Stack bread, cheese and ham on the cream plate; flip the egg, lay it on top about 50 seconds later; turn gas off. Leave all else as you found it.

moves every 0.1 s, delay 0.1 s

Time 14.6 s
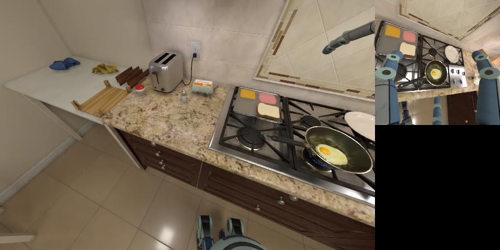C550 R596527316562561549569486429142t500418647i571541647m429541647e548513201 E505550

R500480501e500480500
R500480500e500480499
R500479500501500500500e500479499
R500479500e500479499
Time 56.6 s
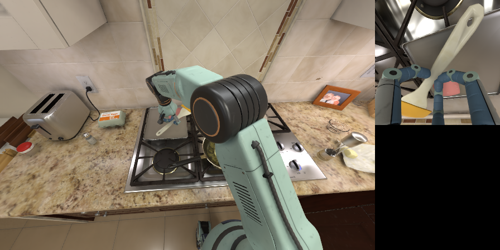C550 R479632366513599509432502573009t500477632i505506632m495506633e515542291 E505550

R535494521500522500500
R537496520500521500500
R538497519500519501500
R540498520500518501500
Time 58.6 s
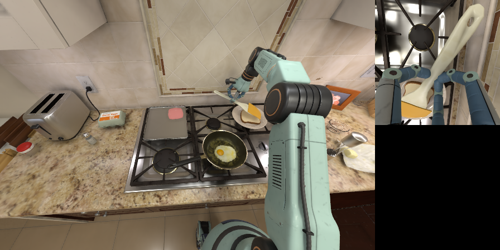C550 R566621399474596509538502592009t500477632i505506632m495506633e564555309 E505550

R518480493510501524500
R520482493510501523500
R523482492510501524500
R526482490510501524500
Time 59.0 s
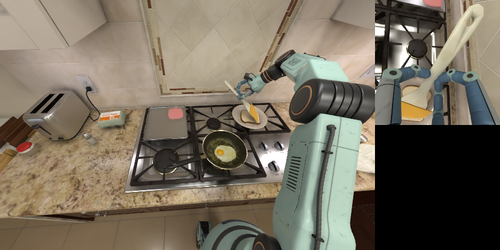C550 R573612396443579523539502592009t500477632i505506632m495506633e575550302 E505550

R528483489510501524500
R529484488510501524500
R531486487511501524500
R533488487511501524500
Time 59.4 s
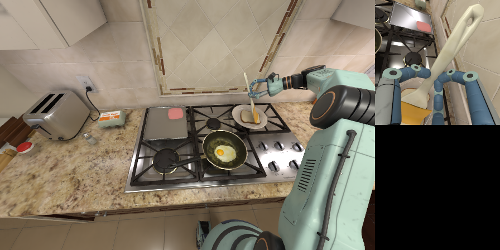C550 R584604391420550534540502592009t500477632i505506632m495506633e588552298 E505550

R531492487511500523500
R527496488510500521500
R519499491508501517500
R509500496505501513500
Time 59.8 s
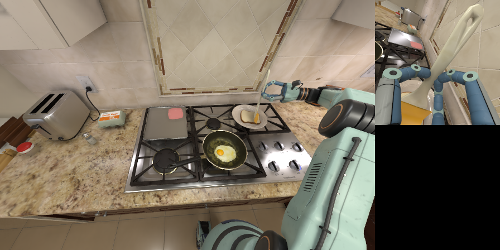C550 R596600386410517540541500591009t500477632i505506632m494506633e600561297 E505550

R496501501503500508500
R487501506
R483500508
R481500509
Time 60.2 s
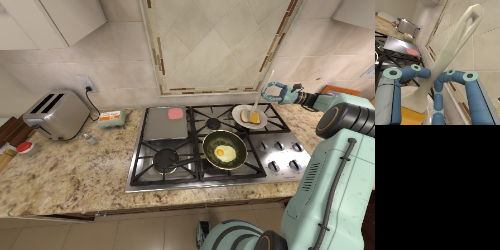C550 R594600387409506541541501591009t500477632i505506632m494506633e601564298 E505550

R480500509499500499500
R477499510498500497500
R472496512496500492500
R467494514494499487500
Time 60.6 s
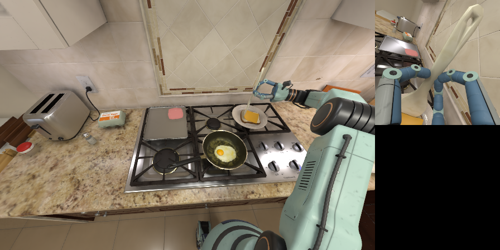C550 R585600391409510540541501591009t500477632i505506632m494506633e596562300 E505550

R460493517492499482500
R458494518490499479500
R459496517490499479500
R463500515491499480500
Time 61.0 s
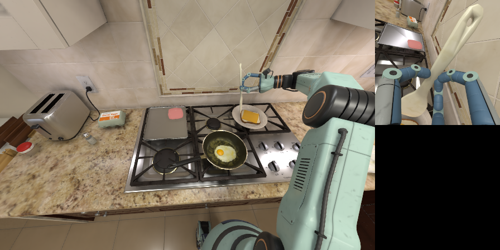C550 R568598399415539536539502592009t500477632i505506632m494506633e585553301 E505550

R470502512493500483500
R478501509495500487500
R485501506496500491500
R491502504497500495500
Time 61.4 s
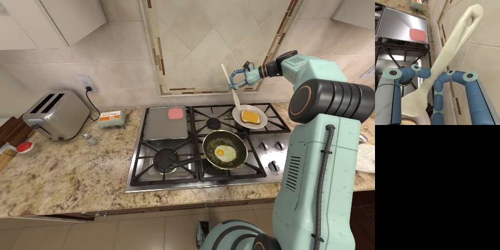C550 R557599404426560531539501592009t500477632i505506632m495506633e575550303 E505550

R497501501499500498500
R499500500
hold
hold
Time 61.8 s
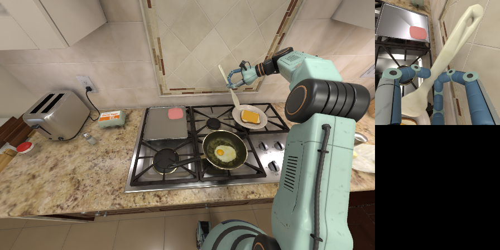C550 R555600404428563530539502592009t500477632i505506632m495506633e573550303 E505550

R496501497499496499500
R491502493499492497500
R483504487498485494500
R475505480497478492500
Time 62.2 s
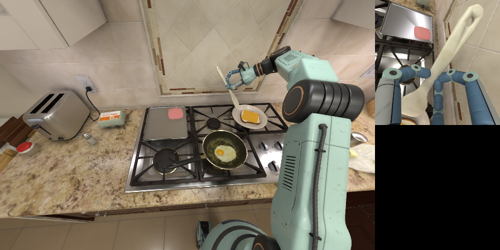C550 R552601402428566523532502595009t500477632i505506632m494506633e572551304 E505550

R468509474497471489500
R463510471499467487500
R461510469500466486500
R460510467501465486500
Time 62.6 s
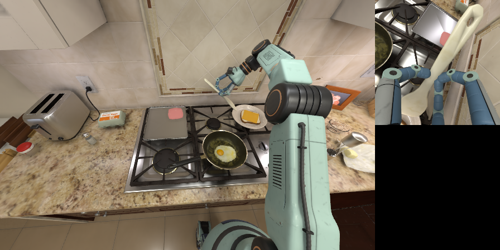C550 R538605390438578491489502599009t500477632i505506632m495506633e565556309 E505550

R459509467503465486500
R460509467505465487500
R459510466507465487500
R459510465508465488500
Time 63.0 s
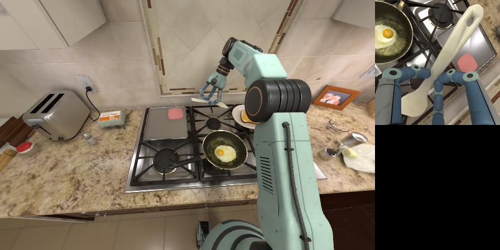C550 R522609375466589471441504581009t500477632i505506632m495506633e549552307 E505550

R460510465509466490500
R461511466508469493500
R461511465506472495500
R462512467504476497500
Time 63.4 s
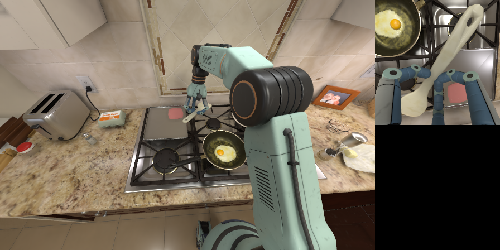C550 R505614360493596472410506544009t500477632i505506632m495506633e535540297 E505550

R462513467501480499500
R462513468498483500500
R464514469496485500500
R467516472495487500500
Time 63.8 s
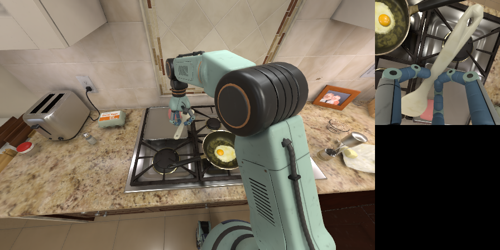C550 R489620346503596472402508516009t500477632i505506632m495506633e526536289 E505550

R474519480496491500500
R484521490497495500500
R493522498
R497522502500499501500
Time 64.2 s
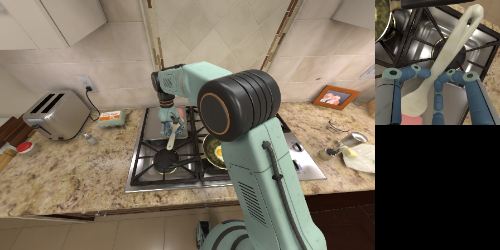C550 R479629339507594467400509503009t500477632i505506632m495506633e519539289 E505550

R499518503
R500512501
R501507500
hold
